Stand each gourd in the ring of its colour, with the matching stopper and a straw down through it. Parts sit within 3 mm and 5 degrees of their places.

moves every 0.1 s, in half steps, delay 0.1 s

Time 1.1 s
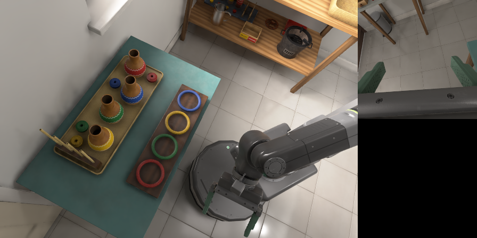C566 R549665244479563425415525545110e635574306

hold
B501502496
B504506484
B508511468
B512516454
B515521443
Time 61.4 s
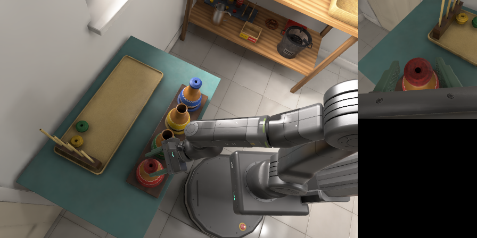C566 R494695288425564481475500597059e585576288

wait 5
R502500499
hold
R502500499
hold
hold
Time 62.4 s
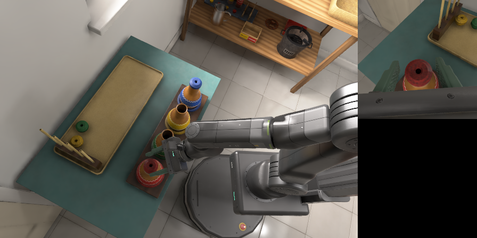C566 R494695288425564481475500597059e585576288

R502500499500500500460
R502500499500500500460
R500500500500500500460
hold
R502498499500500500460
R503498500500500500480
hold
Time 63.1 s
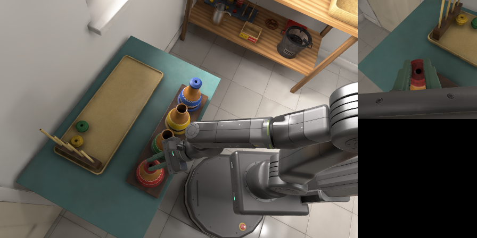C566 R495695288425564481475500597019e585576288

hold
hold
hold
hold
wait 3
R502504499
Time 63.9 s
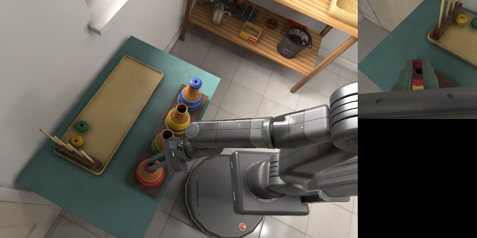C566 R495695288426564481475500597014e585576288

R502510499
R500514500
R500516500
R502516499
R502524499
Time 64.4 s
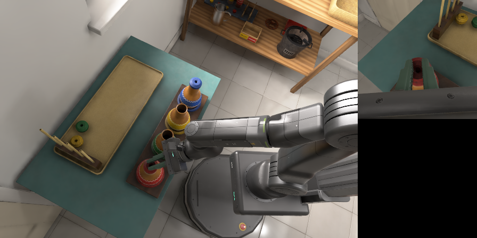C566 R495697288425563481475499597014e582577289

R500526500
R500524500
R499516498
R499506498
R499500498
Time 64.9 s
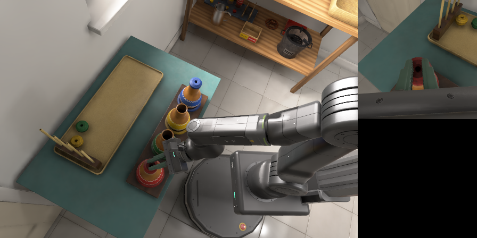C566 R495697288425563481475500597014e582577289

R500498500
hold
hold
hold
R502494499500500500540
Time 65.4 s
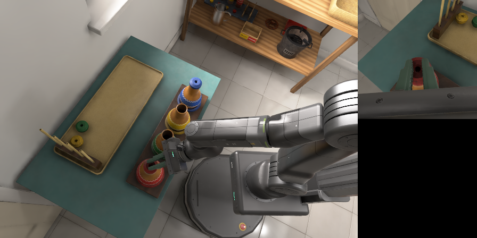C566 R494697288425564481475500597014e583577289

R500488500500500500540
R495486503500500500540
R486486508500500500540
R468488521500498500540
R448494535500496500530
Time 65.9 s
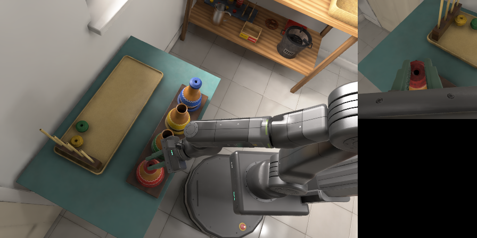C566 R492694290426564481474500597044e583577288

R431506547500494500500
R419518556500494500500
R417534559500492500500
R422546559501490502500
R426554558500490503500
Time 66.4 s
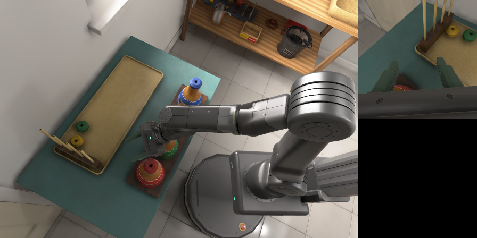C566 R472699304427564475468500595063e563586298

R429556559500492503500
R429556559500492503500
R429552559500492503500
R427548560500494503500
R426544561500494503500
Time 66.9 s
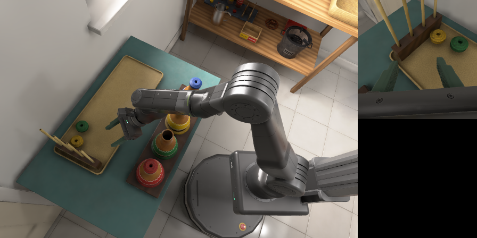C566 R451715320429563469460500592063e542605312

R423540560500494503500
R423538558500494503500
R430532550500496503500
R439524542
R455518527501500502500
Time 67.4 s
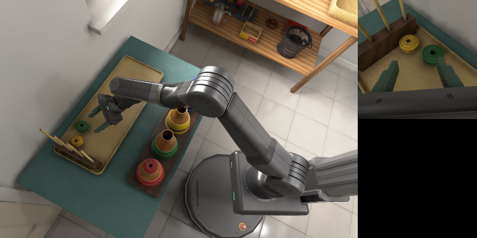C566 R431726336430561464455500589063e529625322

R472514513
R488506504
R497500500
R500496497
hold
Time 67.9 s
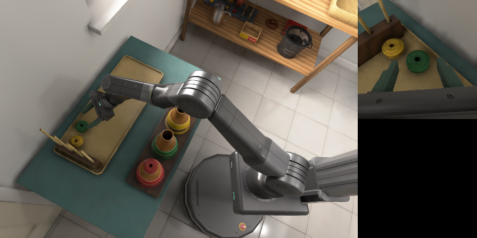C566 R425728339429561464455500589063e526629323

hold
hold
R502496499
hold
R502496499
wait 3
R491516491
